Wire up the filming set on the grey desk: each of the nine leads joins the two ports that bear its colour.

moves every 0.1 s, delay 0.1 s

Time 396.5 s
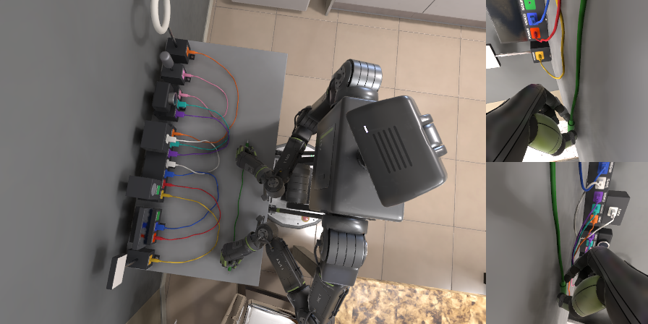C582 R506778302506558581401496510005t513533624i515563625m506544573r490541565l479539559e565757325 L489776192484560421599507486003t514465624i516440625m506456573r490460565l479461558e557730161

R500503501m500500497r500500497l501500497 Lm500500497r500500497l501499497
Ri501492498m500500497r500500497 Lm500500497r500500497
Rt502505499m500500497l500500498 Lm500500497r500500497l500500498
Rm500500497r500500497l500500498 Lm500500497r500500497l500500498
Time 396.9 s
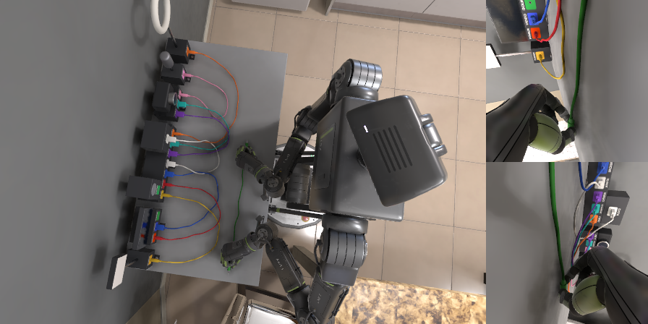C582 R506778302506558581401495510000t514537622i516560624m506544569r491540561l480539556e565757325 L488776192484560421599508485000t514463623i516441625m507456569r490460561l479460555e557730161

Ri501492498m500500497l500500498 Li502509497m500500497l500500498
Rt502506498i501491497m500500497r499500497l500501498 Lm500500497r500499497l500499498
R501502501 L501502501
R501499501m500500497r500501498l500501498 L501499501t501493498m500500497l500499499
R501494501e503501498 L501494501
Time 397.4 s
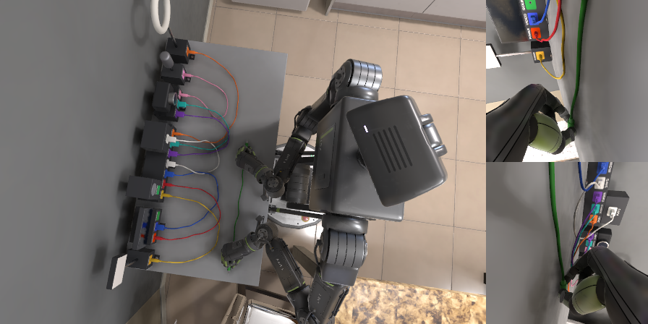C582 R506778302506558581401495510000t514538623i516560624m506544565r490540558l479540553e565757325 L488776192484560421599508486000t514463623i516441625m507456565r490459557l479460552e557730161

R500486500e505500493 L501485503i501509497m500499498r499499499l500499499
R500480498t501504499i501496499m500501499r499501499l500501499e505500489 L500479504t501496499i500505498
R500481498t500501500i500499500m500501501r499502500l500501500e503499490 L500481504t501499500i500502499m500500501r500498500
R500487499i500498500m500500502r500501501l500500501e502499493 L501487503m500500503r500499502l501500502
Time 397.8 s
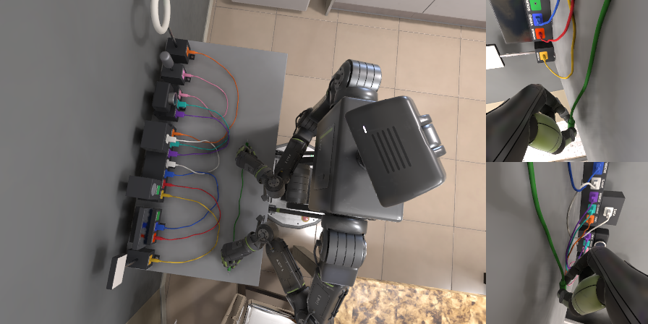C582 R506772301506559581401496510000t515537623i516559624m506544563r490542557l478541551e567757322 L489770193484560422599507486001t514464623i516442624m507455562r490458556l478458551e556729160

Rm500500503r500500502l501499502 L500493502t500498500i500502500r500500502l501501502
R500498500 Lm500500502r500501502
Rm500500502 Lm500501502l500501501
Rt500503499r500500501l500500501 Lt500497499i501504499
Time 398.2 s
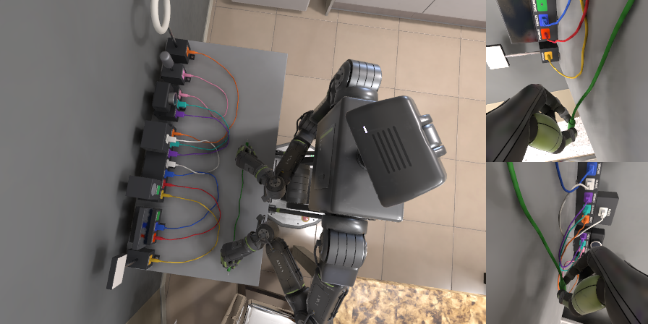C582 R506769301506559581401496510001t515536623i516560625m506544566r490542558l479540553e567757321 L489768193485560422599507486002t515465624i516441625m507456565r490458559l479459553e556729160

R500499501 L500498502t500496499
R499495500500499500500 L499494503500502500500
R498490499500497500500 L497489504500504500500
R494481496500494500500 L493483507500507499500
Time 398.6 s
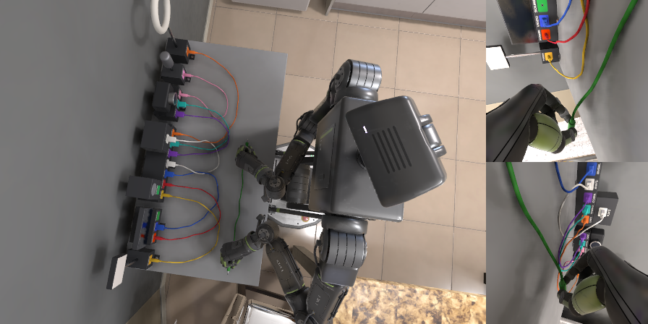C582 R505768301505559581400496509001t514536623i516560625m506544566r490542559l478540554e567757321 L488766194483560422598507484001t514464624i516441625m507456567r490458559l478460553e555728159

R490475494500491500500 L488479511501510499500
R485475490500487500500e478497504 L484479514502514498500
R481480488500484500500t500502500e470495511 L482483516503516497500
R479484488499483500500i501497499e467492515 L480487517503517497500
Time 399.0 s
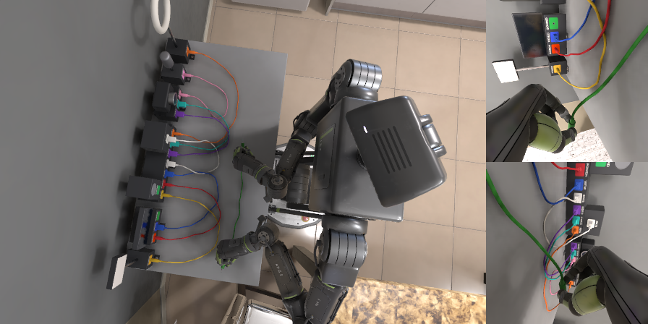C582 R499759297492558581400496493001t514536623i516560625m506544566r490542559l478540554e558756323 L482758198471562427594505467001t514464624i516441625m507456567r490458559l478460553e551723156

R479487488499482499500e473492514 L479489516503518497500i500504499
R480489487499482499500t500503499e482494510 L480489516503518497500
R480490487499482500500t500504499i500497499 L481489516503518497500t500495499i500505499
R480489487499482500500 L481490516504517497500t501494498i501506498m500499499
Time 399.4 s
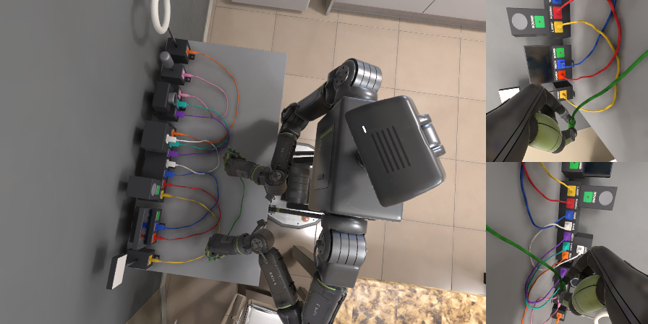C582 R489753291472560575406497467001t514536624i516559625m506544567r490542559l478540554e549753328 L473754206456566439582502443001t514464624i516441625m507456567r490458559l478460553e546714152

R480489488499482500500t501504499i500496499 L480490516504517496500t501493498i501507498m500499498r500499498l500499499
R479489488499482500500i500497499 L479491516503518497500t501492497i501508497m500499498
R479490488499482500500t501505499i501495499m500500499r500500499l500500499e480491514 L479492516503519498500t501491497i501509497m500500498r500499498l500499498
R479490488499482500500t501506498r500500498e478489516 L480493516502519498500m500500498
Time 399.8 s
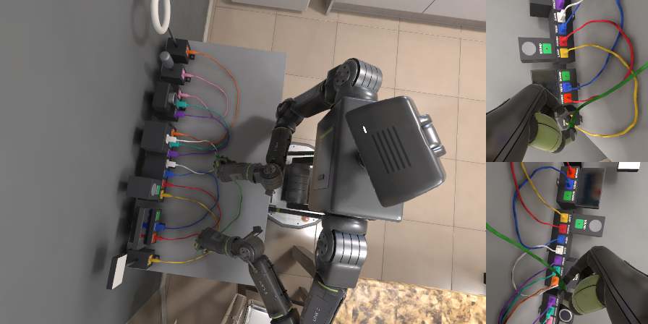C582 R479749285454560565418498443001t514536624i516559625m506544566r490542559l478540554e542750333 L464751213445570455564501424000t514464624i516442625m507455565r490458557l478459552e542708150

R479489489500482500500t501507498i501493498m500501498r500501498l500501498 L481494516502518499500t501490497i502509497r500499499
R480489488500482499500t501508497i501492497m500501498r500501498 L481496516502518500500
R480490488499482499500t501509497i501491497 L481498515502518500500
R479490488499482500500m500500498 L481500516501518501500
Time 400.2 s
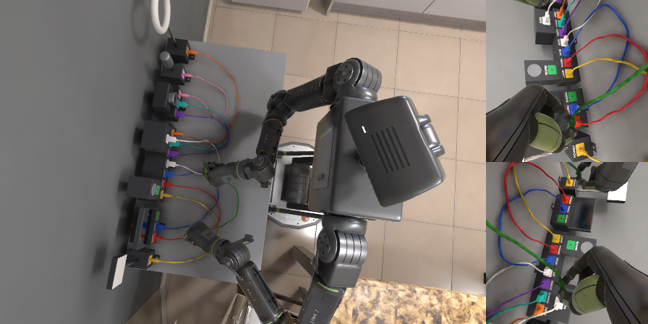C582 R469745279439561550436498423000t514537623i516559625m506545564r490543557l478541552e535746338 L455749221436572473541501409000t514464623i517442625m507455563r490457556l478459551e538706151

R479490489499482500500r500500499l500500499 L482502516500518502500
R479490489499482499500 L483505515500518504500
R480490489500482499500 L483506514500517505500
R484492491500486500500 L487506511500514504500
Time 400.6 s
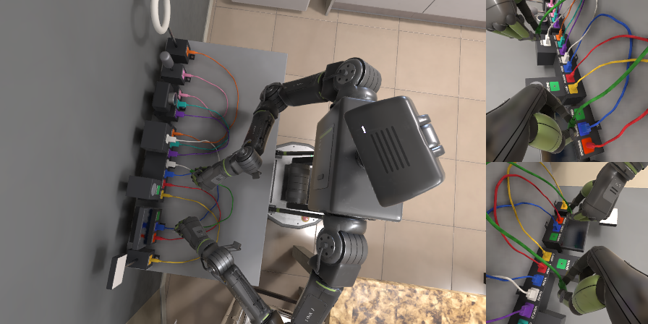C582 R459741273428562532458498409000t514537623i516559625m506545563r490543556l478541551e528739343 L446751228429570491515502401000t514463623i517442625m507455563r490457556l478459551e532706153

R488494493499489500500 L491504509499511503500t501494498i500506498
R490495495499490500500t501507498i501493498 L493504507499509503500t501497499i500503499m500500501r500501500
R490494496500491500500t501504499i501496499 L492504507499508503500m500500502r500501501l501500501
R490496496500492500500t500503499i500497499m500500502r500500501l501500501 L492506507500508502500m500500503r500501502l501501502
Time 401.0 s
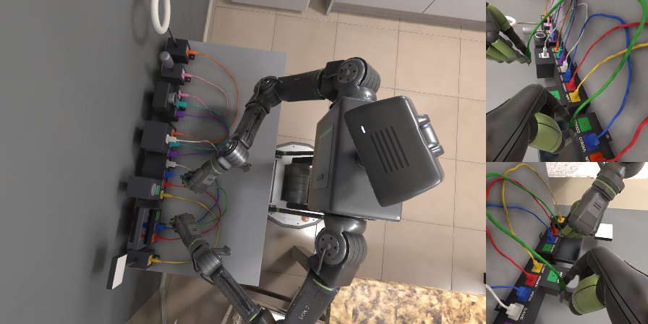C582 R452739269424563519474498403000t514537623i516559625m506545563r490543556l478541551e524735346 L441754232425566502499502400001t514464624i516442625m507455564r490457556l478459551e527705155

R490499495500492500500t501503499m500499503r500499502l501500502 L492507507500507502500
R490500495500492499500i500497499r500499502l501499502 L492508506499507502500
R491501496499493499500m500500502r500500502 L493509507499507502500e490504508
R490509498499494500500 L492515506499505502500e491508509
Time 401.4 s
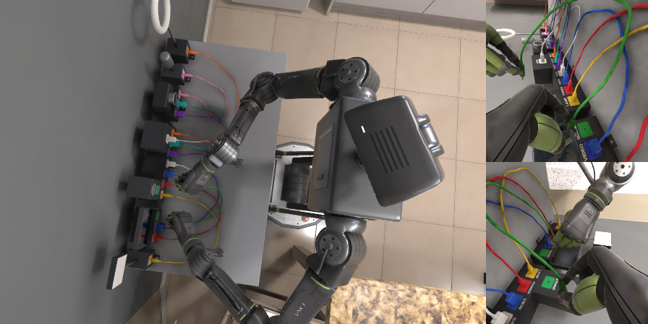C582 R447739266423563510486499401000t514536624i516559625m507544565r490542558l479541553e521731347 L437758236424564510487501401001t514464624i516441625m507455566r490458558l479460553e523706158

R490518499500496500500 L492521504500503502500e493515511
R493517501500498500500 L495520502500502501500
R497511501 L497512501
R500506501 L500506502
